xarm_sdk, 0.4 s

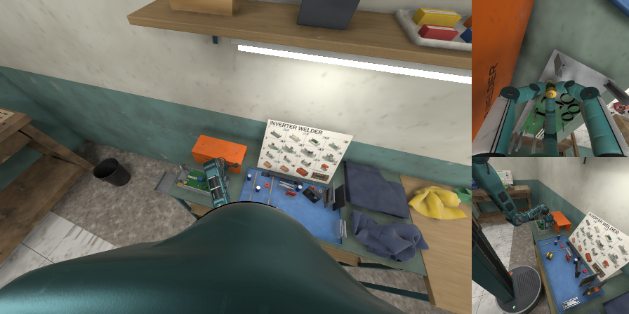R 458 183 39, -3 10 -99, -98 17 5, 20, tips 0 -18 153, 16 9 153, -16 9 153. Base. Camera 99 14 859, 53 10 -84, 19 -98 0
arm.set_servo_cartesian([457.8, 183.1, 39.3, 177.1, 5.2, -99.8])
arm.set_gripper_position(116)
arm.move_thumb(0.0, -18.3, 152.9)
arm.move_index(16.3, 9.4, 152.8)
arm.move_middle(-15.7, 9.0, 153.0)
base.move(0.0, 0.0, 0.0)

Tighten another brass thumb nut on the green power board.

arm.set_servo_cartesian([457.1, 182.7, 39.2, 177.2, 5.4, -78.5])
arm.set_gripper_position(130)
arm.move_thumb(0.0, -19.8, 152.9)
arm.move_index(17.3, 10.4, 152.8)
arm.move_middle(-16.6, 10.0, 152.3)
